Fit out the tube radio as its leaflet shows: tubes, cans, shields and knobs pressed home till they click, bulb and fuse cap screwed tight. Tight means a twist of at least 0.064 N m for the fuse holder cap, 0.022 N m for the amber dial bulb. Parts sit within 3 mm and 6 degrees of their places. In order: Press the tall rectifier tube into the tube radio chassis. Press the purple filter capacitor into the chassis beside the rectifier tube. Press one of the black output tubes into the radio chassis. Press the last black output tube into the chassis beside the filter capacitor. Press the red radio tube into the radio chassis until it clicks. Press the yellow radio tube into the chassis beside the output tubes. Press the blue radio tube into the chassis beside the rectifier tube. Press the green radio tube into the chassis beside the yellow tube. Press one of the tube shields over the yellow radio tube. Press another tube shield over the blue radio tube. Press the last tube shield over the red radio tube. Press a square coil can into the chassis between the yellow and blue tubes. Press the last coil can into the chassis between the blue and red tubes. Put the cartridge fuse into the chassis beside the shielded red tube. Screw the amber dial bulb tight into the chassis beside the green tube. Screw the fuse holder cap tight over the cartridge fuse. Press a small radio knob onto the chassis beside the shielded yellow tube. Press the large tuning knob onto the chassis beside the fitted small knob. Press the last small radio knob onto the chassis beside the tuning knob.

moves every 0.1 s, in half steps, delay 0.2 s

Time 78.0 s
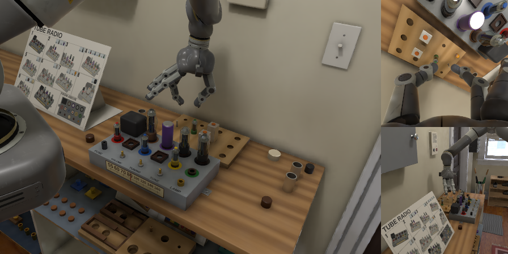C531 R510614476493600502400493495030t500472676i530625657m500526678r470624657e495495396

R508540508501496496500
R501522502
hold
R500504500
hold
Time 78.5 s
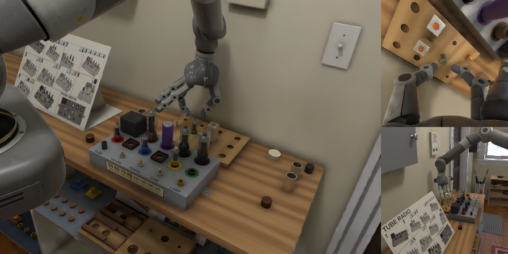C531 R514624481494600500401494490030t500472676i530625657m500526678r470624657e495503401

hold
hold
R500514500
R500526500
R499536502
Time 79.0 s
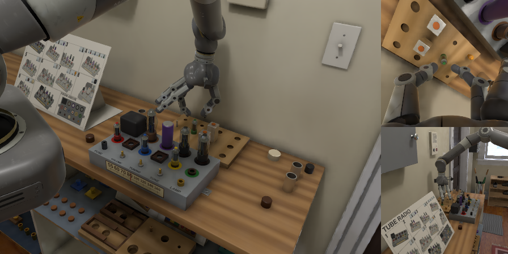C531 R514626480495600500401495490030t500472676i530625657m500526678r470624657e495504401

R501536502
R500534500
R501530498
R501518498
hold
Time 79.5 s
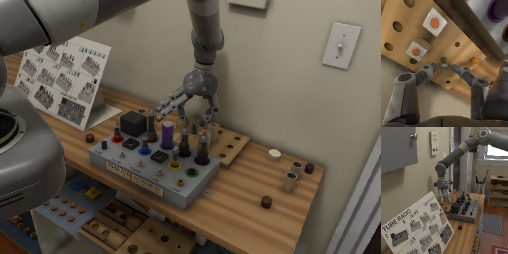C531 R514634481494600500401494490030t500472676i530625657m500526678r470624657e496510403

hold
Rt500504500m500497500
Rt500505500m500496500
Rm500496500
Rt500505500m500496500
Rt500505500m500496500
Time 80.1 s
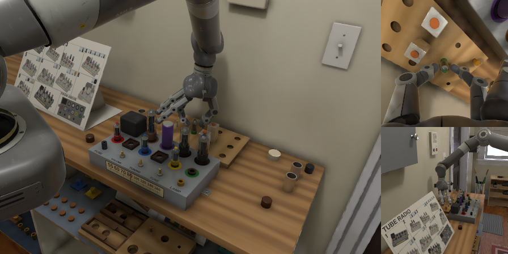C531 R514634481495600500401495490023t500476676i530625657m500522678r470624657e496510403

Rm500496500
Rt500501500m500499500
Rt500505498i500498502m500491497r500498502
Rt500511495i500493506m500482492r500494505
Rt500516493m500474489r500493506
R500500500i500492506m500476489r500492506
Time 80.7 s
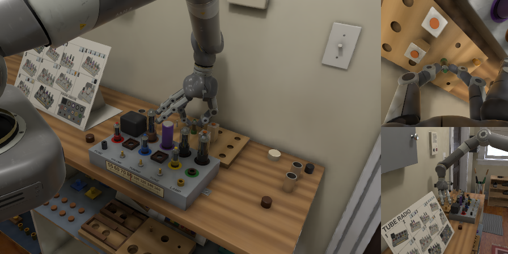C531 R514634481495600500401495490015t500480675i530621660m500518677r470621660e496510403

R500484500t500516494i500492506m500476490r500492506
R501466498500502500500i500492506r500492506
R500444485502510501500i500492505r500492505
R501428471502518501500i500492505r500492505
R503416455502522501500i500492505r500492505
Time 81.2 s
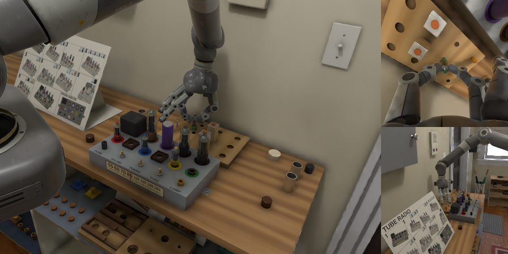C531 R514625479495600501400495495014t500481675i530609669m500518677r470610668e496504400

R505416441502524501500i500492505r500492505
R502422430499518502500i500492505r500492505
R498432421498510501500i500493503r500491504
R494444412
R488454404497500503500
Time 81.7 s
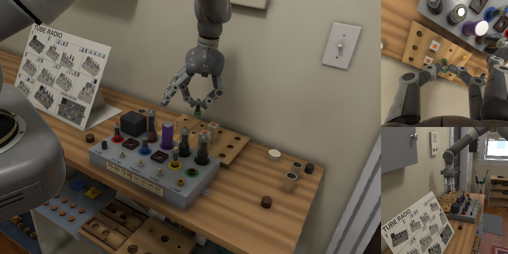C531 R515605463496600503401495510014t500481675i530599675m500518677r470599674e493481384

R484464401495496503500i500497501r500498501
R483478398496494501500
R479502399498492501500
R480524402497492503500
R492552413498492501500
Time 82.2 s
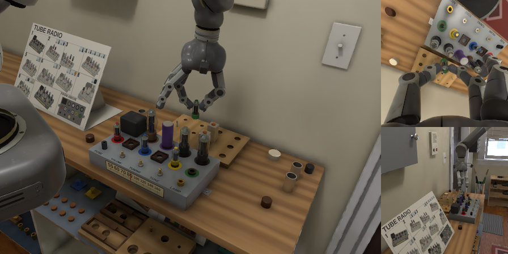C531 R511597436495600502400495507014t500481675i530595676m500518677r470594676e486465365

R502574428498492501500
R509582449498494501500
R512578468500496500500
R508564484
R504544493
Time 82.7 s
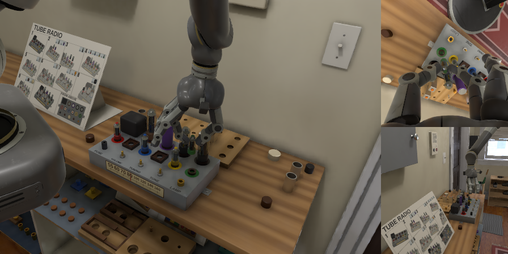C531 R511615418494600500400494500014t500481675i530594676m500518677r470594676e493469362

R500524500
hold
hold
R500502500
hold
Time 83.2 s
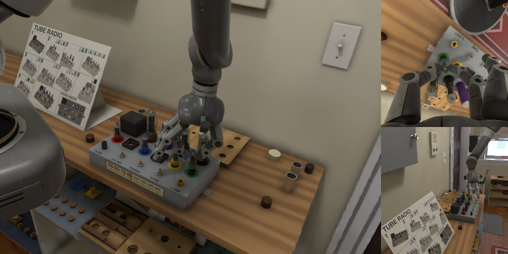C531 R512621417495600500400495500014t500481675i530594676m500518677r470594676e496473364

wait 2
R501508498
R502512499499500502500
R502512501
R502510501
R500508500
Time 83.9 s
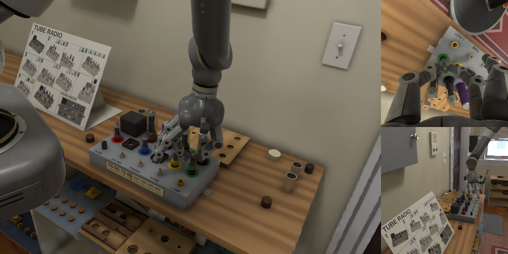C531 R512623417494600500400494500014t500481675i530594676m500518677r470594676e497474365

R500508500
R500510500
R500510500
R500508500
hold
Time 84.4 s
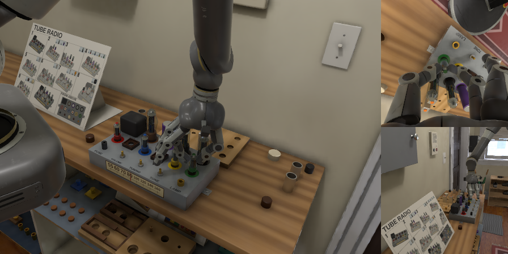C531 R512625417494600500400494500014t500481675i530594676m500518677r470594676e498475366

hold
R500510500
R500516500
R498522499
R498524499
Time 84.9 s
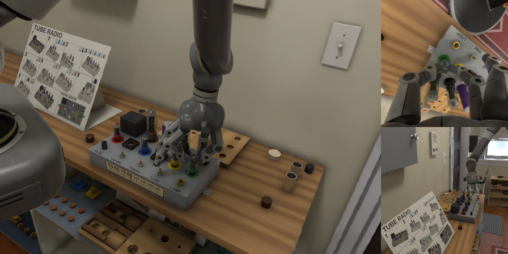C531 R512625417494600500400494500014t500481675i530594676m500518677r470594676e498476366

R500524500
R498522499
R498514499
R498506499
R498500499
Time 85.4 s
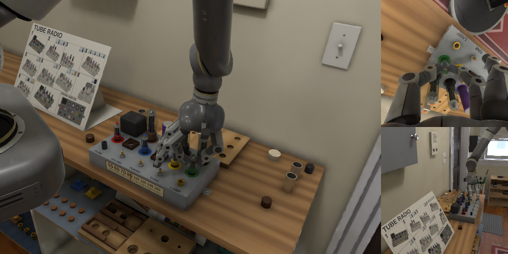C531 R512626417494600500400494500014t500482674i530594676m500519677r470594676e498476366

R498494499
hold
R500496500
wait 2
R500500500t500508497m500487495
R500502500t500499500m500499500
Rt500498500m500501500
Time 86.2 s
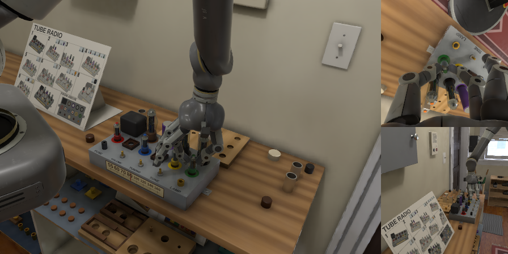C531 R512625417494600500400494500014t500481675i530594676m500519678r470594676e498475366

Rt500497500m500503500
Rt500496500m500503500
R500500500t500491500i500509496m500508500r500509496
R501484498t500491500i500519490m500508500r500517491
R501468498i500520489r500517491
R509458498502500501500i500518488m500503500r500516490
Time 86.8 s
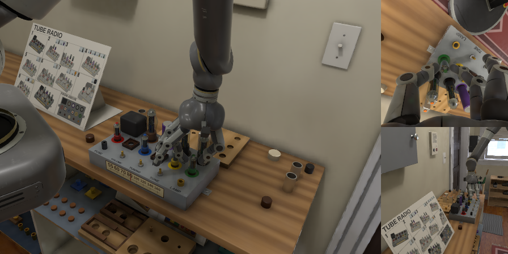C531 R512623417494600500400494500031t500473676i530602673m500526678r470601673e497474365

R525454500i500513490r500515489
R554464498506502502500i500509492r500512490
R581478498510506501500i500506495r500508493
R600488497510508501500
R609494495511508499500r500502498
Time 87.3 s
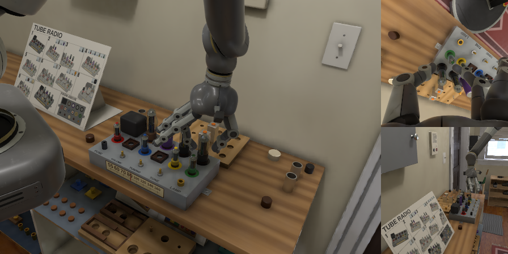C531 R526612417494600506400494503037t500469676i530623658m500529678r470623658e497471356

R610502498513508499500
R610506500513508499500
R610514500513510497500
R607522503511512497500
R604532504511512497500
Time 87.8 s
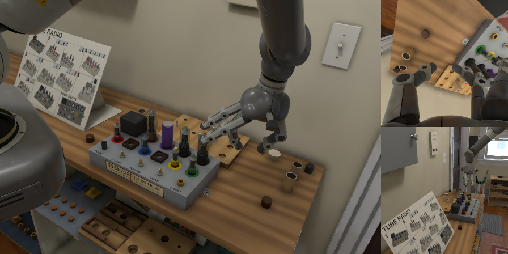C531 R554612417495599516401493509037t500469676i530624657m500529678r470624657e508483347

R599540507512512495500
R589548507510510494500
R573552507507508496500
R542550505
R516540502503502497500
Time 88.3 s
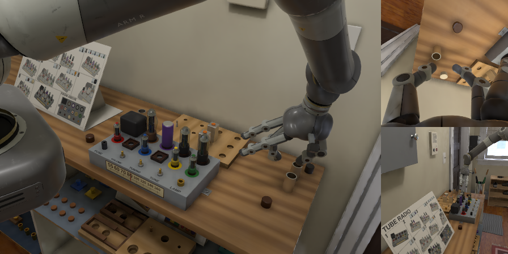C531 R579623418498597525402493518037t500469676i530624657m500529678r470624657e519503347

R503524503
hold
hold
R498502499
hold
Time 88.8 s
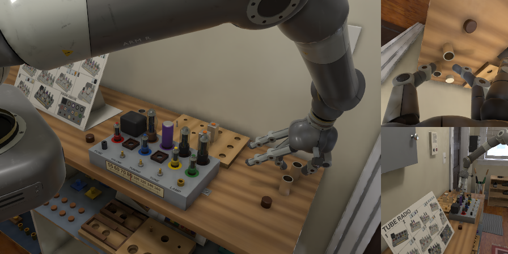C531 R582629419500597526402494519037t500469676i530624657m500529678r470624657e520508347

hold
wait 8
R493496494500502500500t500499500m500501500
R485488486500504500500
R474486475500504500500
R465490468t500499500
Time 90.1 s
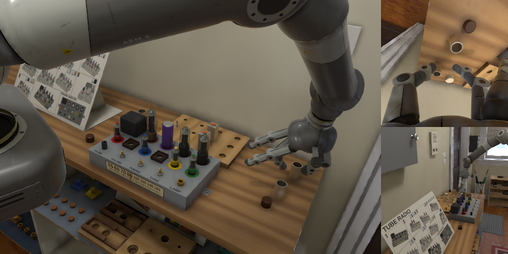C531 R581628418500597526402495520038t500469676i530624657m500529678r470624657e520505346

R467496469500498500500
R474502473500496500500
R486514484
R495522495500498500500
R500518500
